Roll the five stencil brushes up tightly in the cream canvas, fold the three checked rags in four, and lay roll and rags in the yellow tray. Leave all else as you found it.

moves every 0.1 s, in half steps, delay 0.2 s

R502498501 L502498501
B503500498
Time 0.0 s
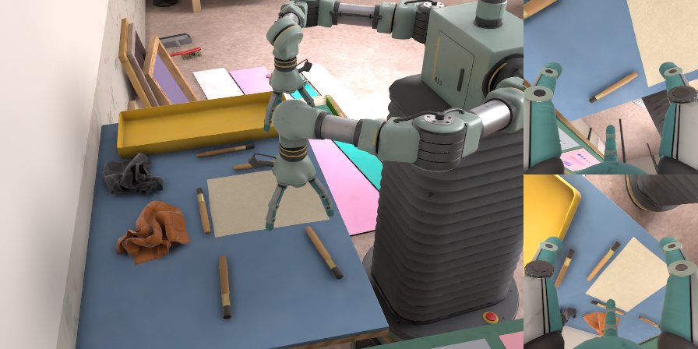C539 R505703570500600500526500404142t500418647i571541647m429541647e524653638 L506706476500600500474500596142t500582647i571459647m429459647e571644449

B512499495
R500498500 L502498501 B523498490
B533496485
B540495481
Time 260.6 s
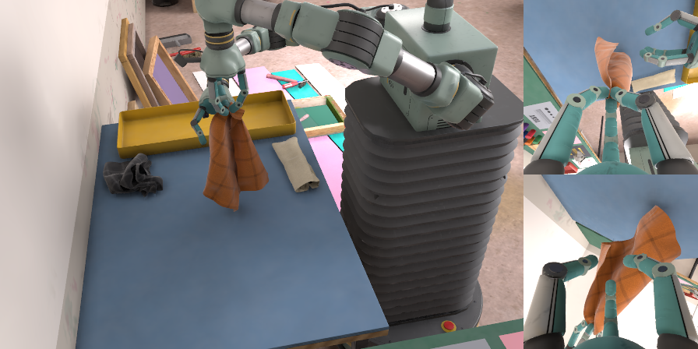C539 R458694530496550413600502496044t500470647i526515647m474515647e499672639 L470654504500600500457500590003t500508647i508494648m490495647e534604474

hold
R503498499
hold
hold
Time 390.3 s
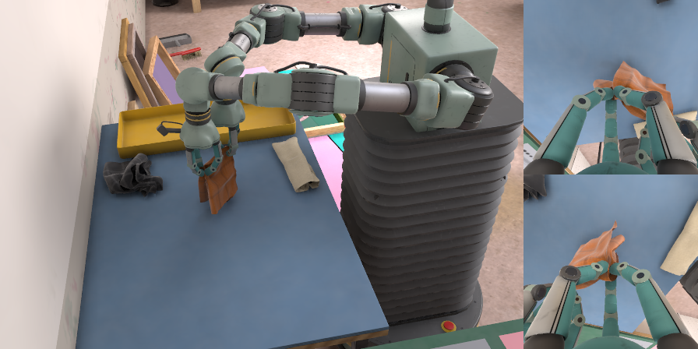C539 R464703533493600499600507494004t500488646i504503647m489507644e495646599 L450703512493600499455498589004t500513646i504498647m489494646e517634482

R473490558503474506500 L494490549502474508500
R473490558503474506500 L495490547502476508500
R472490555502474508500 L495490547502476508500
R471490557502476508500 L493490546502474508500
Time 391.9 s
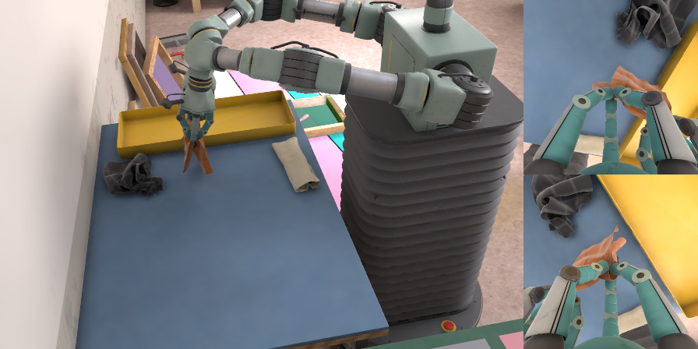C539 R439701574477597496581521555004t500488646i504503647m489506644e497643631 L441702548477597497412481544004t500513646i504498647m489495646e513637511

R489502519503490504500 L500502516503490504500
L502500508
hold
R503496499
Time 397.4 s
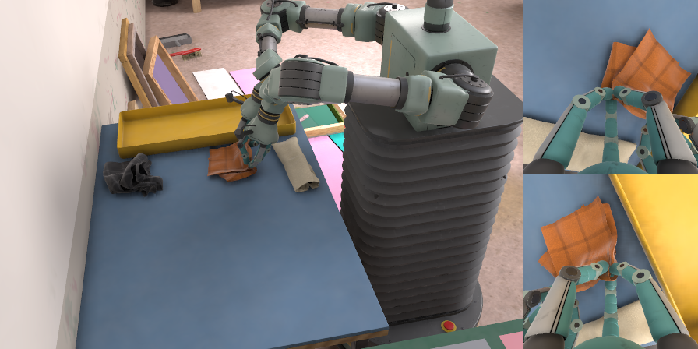C539 R474731579466594494571530564004t500488646i504503647m489506644e503662651 L478731553465594495411469534004t500513646i504498647m489495646e513638499

R518512501499500502500 L518512501501500503500
hold
hold
hold
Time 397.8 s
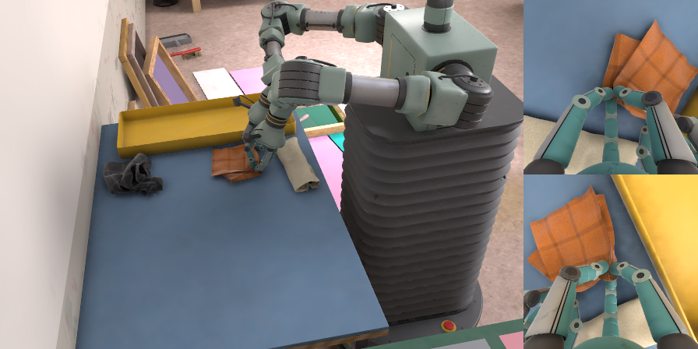C539 R479736580464593494571532563004t500488646i504503647m489506644e504665652 L483735554463593494412467534004t500513646i504498647m489495646e513640501

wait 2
R501498498 L500498500
L498498499
R501500498
hold
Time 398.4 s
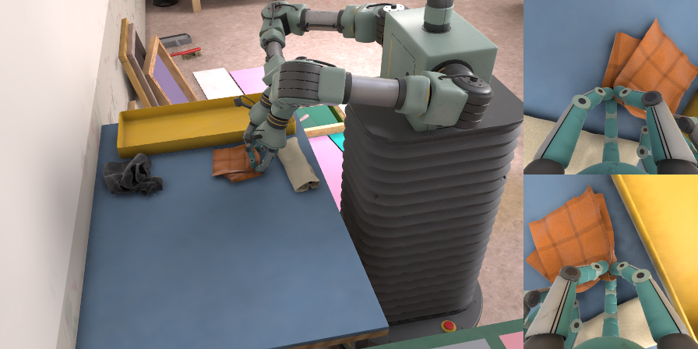C539 R479736580463593494571532563004t500488646i504503647m489506644e504665652 L483736554463593494412467534004t500513646i504498647m489495646e513640501

hold
hold
R496490498502500501500 L496492498
R490482497501500503500 L490484497499500502500
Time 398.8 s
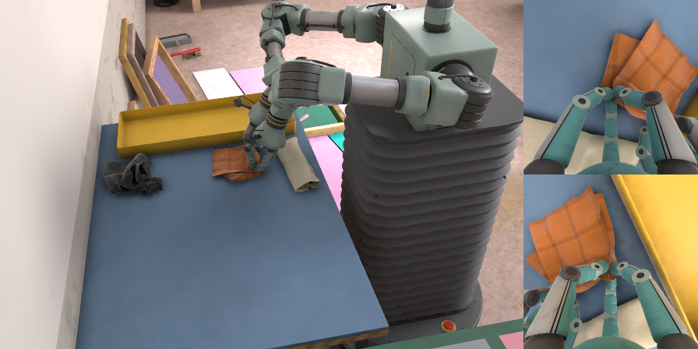C539 R479736580463593494571532563003t500488646i504503647m489506644e504665652 L483736554463593494412467534004t500513646i504498647m489495646e513640501

R482472495500498504500 L482474495500500504500
R476464494499498506500 L476466494499500506500
R470458493501500507500 L472458494499500506500
R465452492501500507500 L467452493498500508500
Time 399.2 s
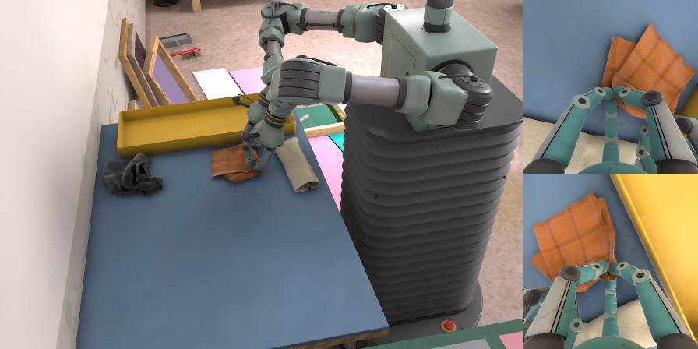C539 R477734580462592494570533564003t500488646i504503647m489506644e504664652 L481734554462592494412467534003t500513646i504498647m489495646e513639501

R464450491500500509500 L464450491500500509500
R463450493500500509500 L462452490500500509500
R461452492499500511500 L459452491499500511500
R459454491499500511500 L459454491499500511500
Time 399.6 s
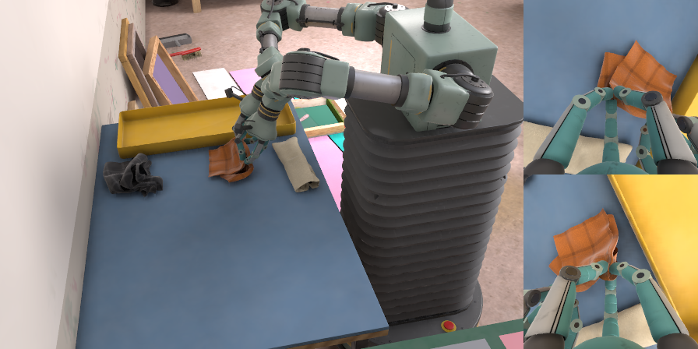C539 R471726579458591493568536564003t500488646i504503647m489506644e503660651 L475726553458591493414463535003t500513646i504498647m489495646e514634500

R457454490498500512500 L459456491498500512500
R457456490498500512500 L457456490498500512500
R457456490498500512500 L457458490498500512500
R457456490498500512500 L457456490498500512500
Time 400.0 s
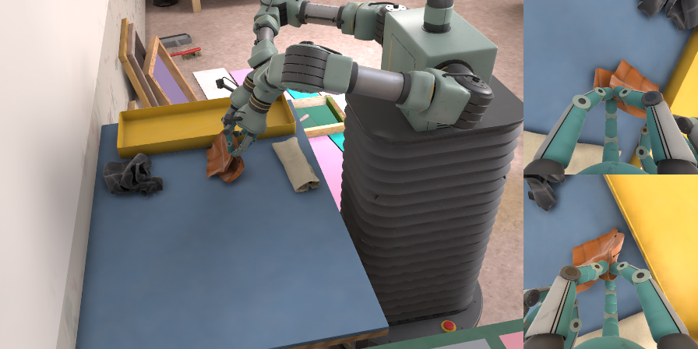C539 R464719578454588493566540563003t500488646i504503647m489506644e503656650 L468719552453588493416459535003t500513646i504498647m489495646e515630499

R457458490498500512500e497478489 L457458490498500512500
R457460490498500512500e496480486 L456460492498500512500
R453464490499500513500e494488485 L453466490498500512500
R450470491499500513500 L449470488499500513500
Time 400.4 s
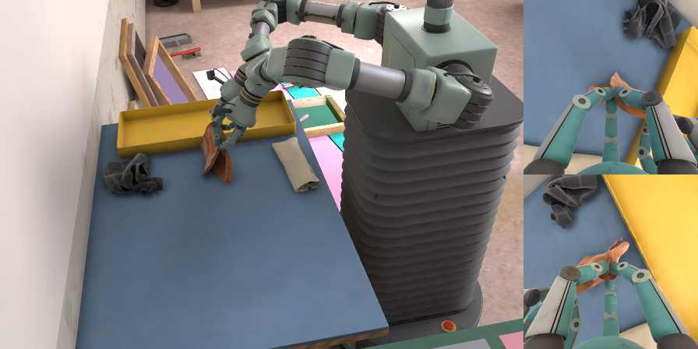C539 R455712576447585492563546563003t500488646i504503647m489506644e502652649 L460712550447584491419453536003t500513646i504498647m489495646e516627499

R446480491499500515500 L445480488499500515500
R444490490497500514500 L445490488499500515500
R448496490498500512500 L450496491498500512500
R457496490499500511500 L459498491499500511500
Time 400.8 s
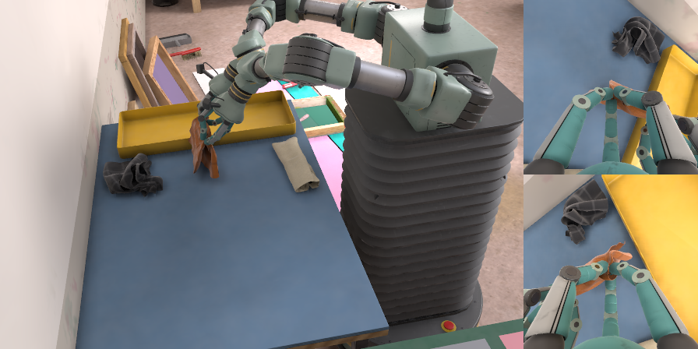C539 R445706575440579491559552562003t500488646i504503647m489506644e501651647 L449706549440579490424447536003t500513646i504498647m489495646e516627500

R470498493500500509500 L469498494498500508500
R479496493499500506500 L478496495499500506500
R489496496 L489496496
hold
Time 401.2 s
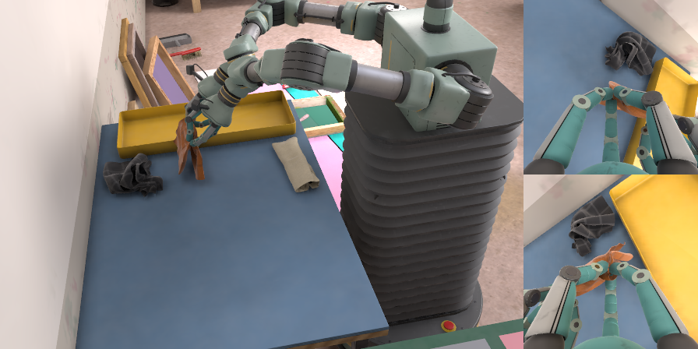C539 R436706573435575490555556562003t500488646i504503647m489506644e500653644 L440706547435575489427442537003t500513646i504498647m489495646e515630501

hold
hold
hold
hold
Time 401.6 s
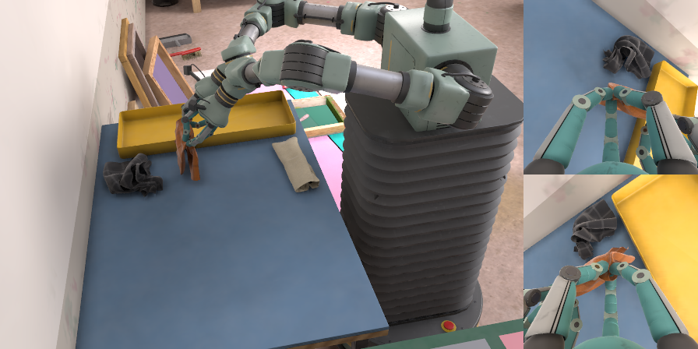C539 R434706573434574490554557562003t500488646i504503647m489506644e500654644 L438706547434574489428441537003t500513646i504498647m489495646e515631502

hold
hold
hold
hold
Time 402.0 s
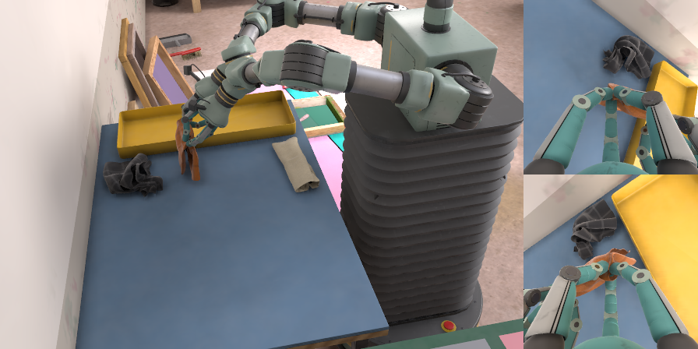C539 R434706573434574490554557561003t500488646i504503647m489506644e500654644 L439706547434574489428441537003t500513646i504498647m489495646e515631502

hold
hold
hold
hold
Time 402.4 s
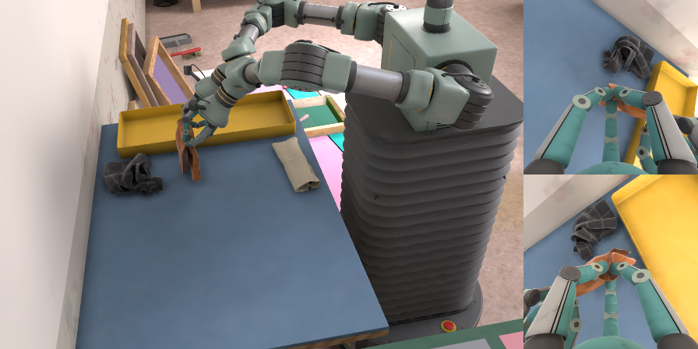C539 R434706573434574490554557561003t500488646i504503647m489506644e500654644 L439706547434574489428441537003t500513646i504498647m489495646e515631502

hold
hold
R507502499 L505504498
R510510499 L508510498
R514520499 L513520498
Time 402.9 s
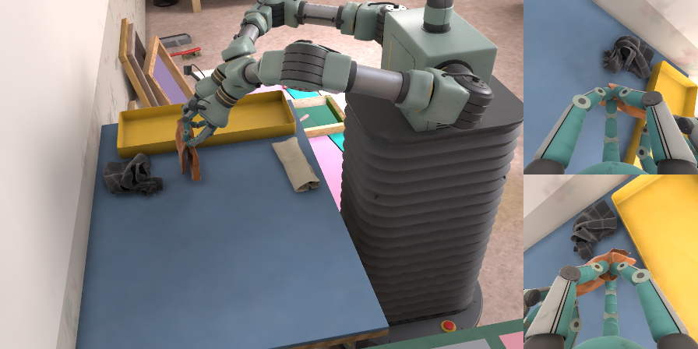C539 R434706573434574490554557561003t500488646i504503647m489506644e500654644 L439706547434574489428441537003t500513646i504498647m489495646e515631502

R517526498 L517524498
R523528499 L525528500e496512503
R531526501498500499500 L533526502e498506504
R539522503 L539522503
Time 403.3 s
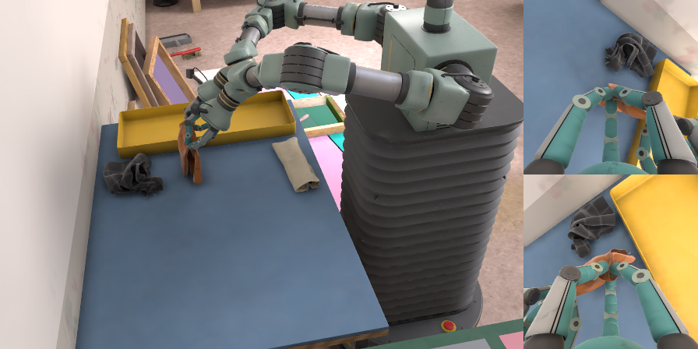C539 R436709573434574490555557561003t500488646i504503647m489506644e500655644 L440709547434574489428441537003t500513646i504498647m489495646e514632501

R545518504 L544516503
R545512504 L545514504
R547512505 L547512505
R545512504 L547512505
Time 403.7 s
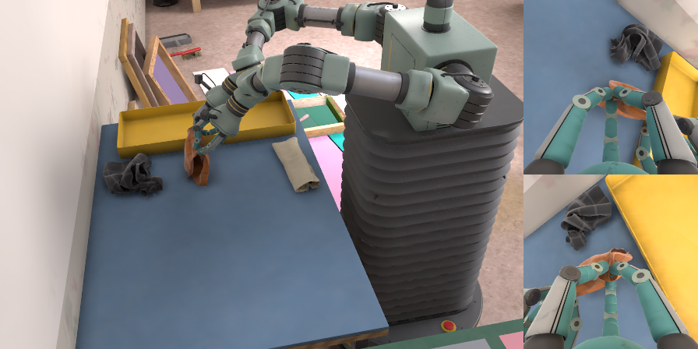C539 R442714574434575489555557561003t500488646i504503647m489506644e501658646 L446714548434574489428441537003t500513646i504498647m489495646e514632502

R546512507 L546512507501500498500
R545512506e502494505 L545512506
R545514506501500498500e501484503 L545514506501500498500
R543518505502500496500e499484497 L543518505500500496500e499504502
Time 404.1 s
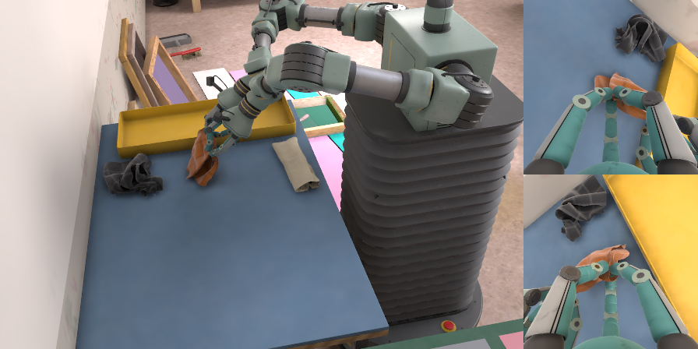C539 R449716575434574489555557561003t500488646i504503647m489506644e502659649 L453716549434574489428441537003t500513646i504498647m489495646e515631502

R541520504502500492500 L541522504502500492500e498508504
R539524503501500489500 L539526503501500489500e497514501
R537522504501500489500 L538524505501500489500
R538524505501500489500 L538524505501500489500
